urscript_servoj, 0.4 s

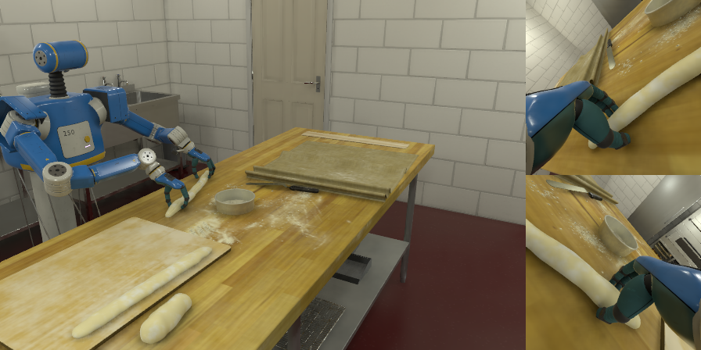R joints 58 23 -61 90 28 -72 59, 613 63 17, 7 2 -100, 96 27 7, 44, tips 15 13 124, 21 73 126, 4 71 126. L joints 0 57 -7 124 24 -81 58, 492 387 17, 6 3 -100, -89 -45 -7, 44, tips 15 -12 124, 21 -72 126, 4 -70 125. Torso joints 649. Base. Camera 1771 -1195 739, -49 81 -34, 86 51 -1
servoj([1.0160, 0.4085, -1.0634, 1.5679, 0.4830, -1.2526, 1.0269]) # right
rq_move(138) # right
set_thumb([0.015, 0.013, 0.124]) # right
set_index([0.021, 0.073, 0.126]) # right
set_middle([0.004, 0.071, 0.126]) # right
servoj([-0.0057, 0.9909, -0.1145, 2.1609, 0.4125, -1.4107, 1.0072]) # left
rq_move(139) # left
set_thumb([0.015, -0.012, 0.124]) # left
set_index([0.021, -0.072, 0.126]) # left
set_middle([0.004, -0.070, 0.125]) # left
set_torso([0.649])
set_base([0.000, 0.000, 0.0000])

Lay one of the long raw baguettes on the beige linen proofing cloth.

servoj([1.0149, 0.4073, -1.0650, 1.5655, 0.4801, -1.2502, 1.0278]) # right
rq_move(196) # right
set_thumb([0.015, 0.020, 0.125]) # right
set_index([0.021, 0.063, 0.126]) # right
set_middle([0.004, 0.061, 0.125]) # right
servoj([-0.0060, 0.9890, -0.1174, 2.1579, 0.4072, -1.4064, 1.0078]) # left
rq_move(183) # left
set_thumb([0.015, -0.021, 0.124]) # left
set_index([0.021, -0.062, 0.126]) # left
set_middle([0.004, -0.062, 0.125]) # left
set_base([0.000, 0.000, 0.0001])
